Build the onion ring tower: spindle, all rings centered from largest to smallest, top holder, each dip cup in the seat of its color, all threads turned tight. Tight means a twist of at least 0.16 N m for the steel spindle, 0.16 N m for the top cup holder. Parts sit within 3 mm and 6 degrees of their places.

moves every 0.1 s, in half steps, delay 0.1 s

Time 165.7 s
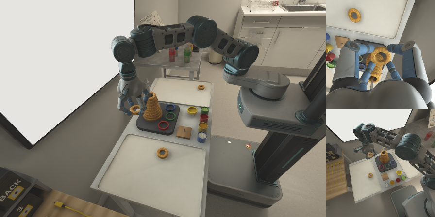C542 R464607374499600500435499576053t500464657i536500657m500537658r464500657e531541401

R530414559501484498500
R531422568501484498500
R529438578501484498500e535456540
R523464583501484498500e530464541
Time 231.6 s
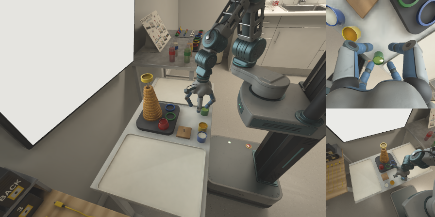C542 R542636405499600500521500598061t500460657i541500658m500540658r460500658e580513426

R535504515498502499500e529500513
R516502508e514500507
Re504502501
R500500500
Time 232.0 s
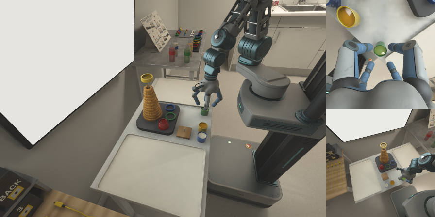C542 R551637408499600500522501597061t500460657i541500658m500540658r460500658e587513429

hold
hold
R500514500
R500530500e483518488
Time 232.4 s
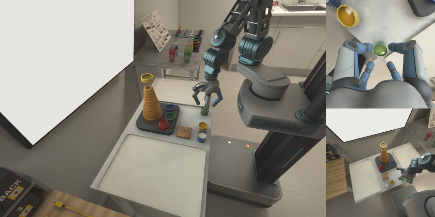C542 R551637408500600500522501597061t500460657i541500658m500540658r460500658e587513429

R500544500e474526482
R500548500
R500542500500500500500
R498532499
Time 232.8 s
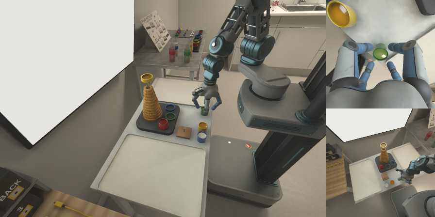C542 R551645408500600500522500597061t500460657i541500658m500540658r460500658e582517426

R500516500
hold
hold
Rt500505500i493500500m500494500r507500500
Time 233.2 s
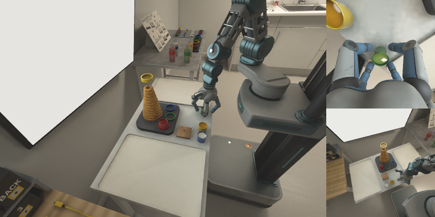C542 R551650408500600500523500597061t500460657i541500658m500540658r460500658e579520424

Rt500511500i487500500m500488500r513500500
Rt500511500i487500500m500488500r513500500
Rt500512500i488500500m500488500r512500500
Rt500500499i497500498m500497498r504500498
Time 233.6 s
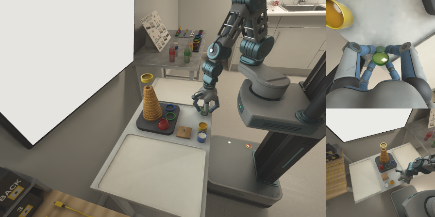C542 R551650408500600500523500597043t500469658i531500658m500531658r469500659e579520424

Rt500503497i491500495m500492495r510500494
Rt500508495i485500492m500486493r515500492
R500500500
Ri486500494
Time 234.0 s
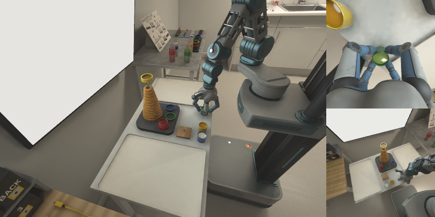C542 R551650408500600500523500597041t500470656i530500657m500530657r470500657e579520424

hold
hold
R500480500
R496460499
R482448496500494500500
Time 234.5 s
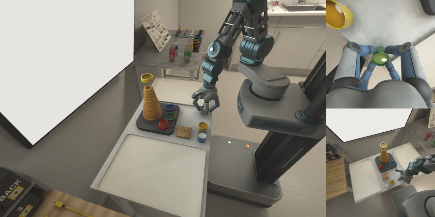C542 R551647408500600500523500597041t500470656i530500657m500530657r470500657e580519424

R462446493501486498500
R434456487501476498500
R413470482500468500500
R398484476502462501500
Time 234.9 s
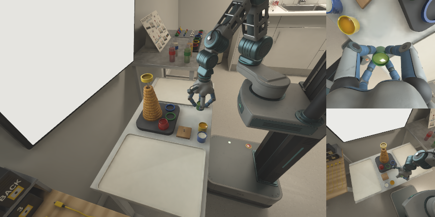C542 R541637406500600500510500600041t500470656i530500657m500530657r470500657e582516427

R394492477502460501500
R394500477500460500500
R395506479499462502500
R401510479499464502500
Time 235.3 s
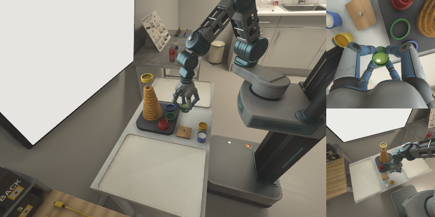C542 R519636402501600500481500598041t500470656i530500657m500530657r470500657e568520423

R411510481499468502500e439538480
R433508485499476502500e458532487
R457504491501484503500
R480500495501492503500
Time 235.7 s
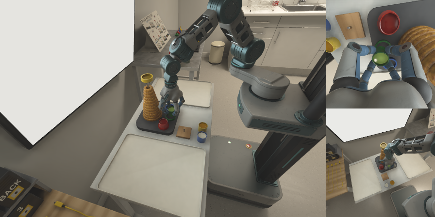C542 R502638398501600500461500592041t500470656i530500657m500530657r470500657e555528419

hold
hold
hold
hold
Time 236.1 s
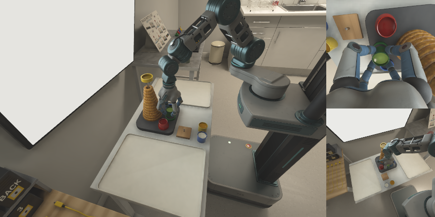C542 R500638398500600500459500591041t500470656i530500657m500530657r470500657e553529418

R500510500
R500518500
R500522500
R498520499
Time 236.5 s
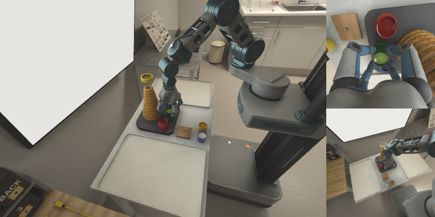C542 R500641398500600500459500591041t500470656i530500657m500530657r470500657e553530418

R500518500
R500514500
R500508500
hold
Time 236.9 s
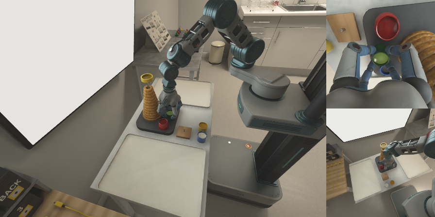C542 R500644398500600500459500591041t500470656i530500657m500530657r470500657e551531417

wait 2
Rt500503499i493500498m500493498r507500498
Rt500501500i501500500m500501500r501500500
Rt500498500i502500500m500502500r498500500
Rt500496500i504500500m500504500r496500500
Rt500491500i509500500m500508500r490500500
Rm500508500
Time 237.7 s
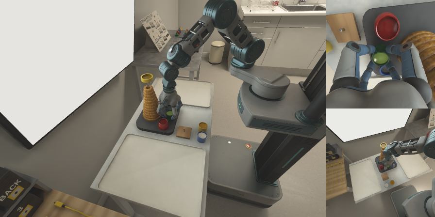C542 R500644398500600500459500591048t500466657i533500657m500533657r467500658e551532417

Rt500495501r494500500
Ri502500500
hold
hold
R500482500
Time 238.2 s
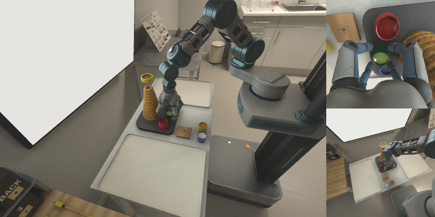C542 R500644398500600500459500591062t500460658i540500658m500540657r459500658e551531417

R503462499
R510452491498498499500
R523456478
R543466458500496500500
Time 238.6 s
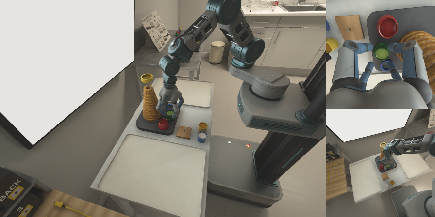C542 R502637396500600499458500591062t500460658i540500658m500540657r459500658e554528418

R562478439500494500500
R577488428501492498500
R582498425501492498500
R585508424500492500500e537492469
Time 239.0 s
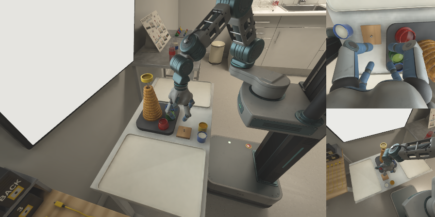C542 R515633384500600500454500589062t500460658i540500658m500540657r459500658e562523415

R585516424500492500500e532500465
R579518428501492498500
R568516435501492498500
R551514452
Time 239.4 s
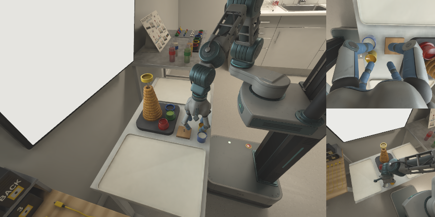C542 R532636368500600500449499586062t500460658i540500658m500540657r459500658e568522407

R535508468498496499500
R516504485
hold
R500500500
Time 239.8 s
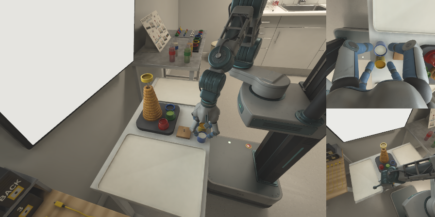C542 R538637362500600500447500585062t500460658i540500658m500540657r459500658e570522403

hold
hold
R500514500
R500530500
R500544500
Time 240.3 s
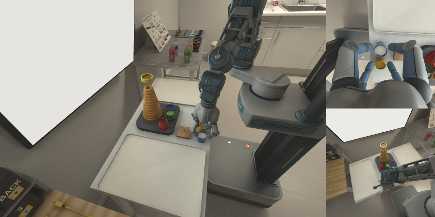C542 R538639362500600500447500585062t500460658i540500658m500540657r459500658e570522402

R500548500
R499542502
R499530502
R500516500
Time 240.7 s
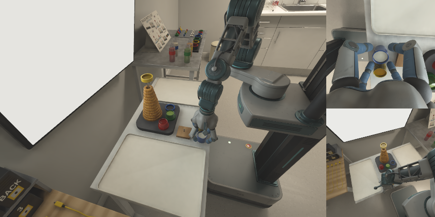C542 R538648362500600500447500585062t500460658i540500658m500540657r459500658e566527398

hold
hold
Rt500506500i494500500m500495500r507500500
Rt500512500i488500500m500489500r513500500
Rt500512500i488500500m500489500r513500500
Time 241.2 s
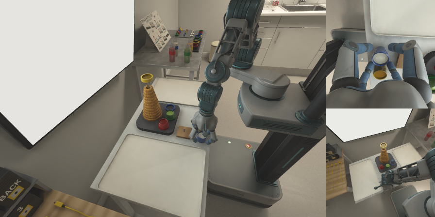C542 R538650362500600500447500585059t500461658i539500658m500539657r461500658e565528397

Rt500512500i488500500m500489500r512500500
Rt500501499i498500499m500498500r503500499
Rt500504497i493500496m500494497r508500496
Rt500508495i487500493m500487494r514500493
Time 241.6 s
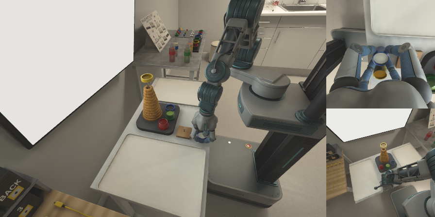C542 R538649362500600500447500585042t500470659i531500659m500532658r469500659e566527397

Rt500511495i484500493m500485493r517500492
Rt500510496
hold
hold
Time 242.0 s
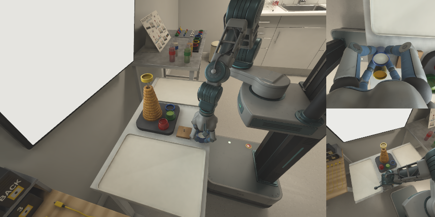C542 R538650362500600500447500585041t500471657i530500657m500531657r470500657e565528397

R500482500t500509497r516500494
R499464502
R492446510500498500500
R479438522500494500500
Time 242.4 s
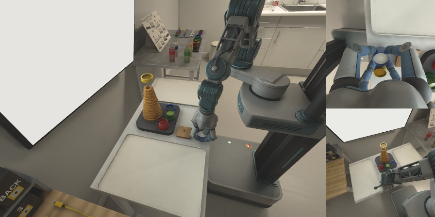C542 R538646362500600500447500585041t500471657i530500657m500531657r470500657e567526399

R460442541500490500500
R447452558500488500500
R442462573500486500500
R443468582503484499500
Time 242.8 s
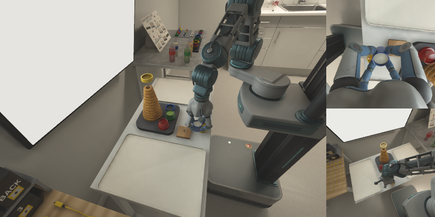C542 R531634370500600499442500581041t500471657i530500657m500531657r470500657e569520408

R449476588503482499500
R452484591500482500500
R456494595500484500500e500506549
R457502597500484500500
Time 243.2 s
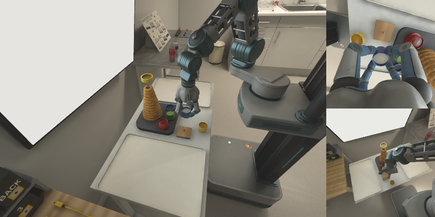C542 R520629388500600500432501574041t500471657i530500657m500531657r470500657e568519418

R454514592502484501500
R447524583501484503500
R445530570502484501500
R448532556500486500500
